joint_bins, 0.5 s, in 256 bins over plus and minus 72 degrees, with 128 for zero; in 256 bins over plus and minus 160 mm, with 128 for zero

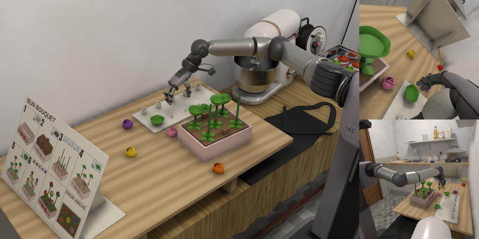R joints 103 114 80 83 -81 -58 -25, 315 -603 245, -1 1 -100, 99 -17 -2, 71, tips 13 -3 104, 20 81 105, 6 81 106, -8 34 55. Torso joints 701. Base. Camera 1229 434 1167, -53 -60 -59, -76 65 2

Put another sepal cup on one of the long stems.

129 94 93 83 176 145 96 227 128 128 128 128 128 128 128 128 128 128 128 128 128 128 128 128
